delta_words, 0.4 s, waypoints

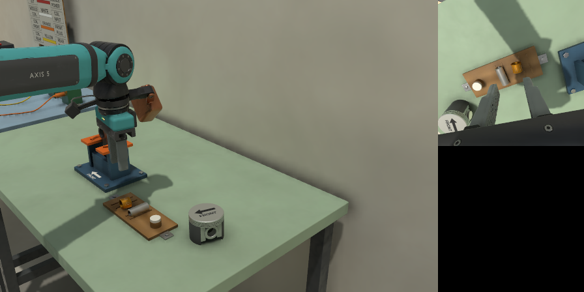R -229 432 903, 0 100 0, -55 0 83, 37. Camera 571, 0 40 92, 100 1 0

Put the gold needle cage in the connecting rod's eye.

R left 10 down 112 away 6 tipaway 0
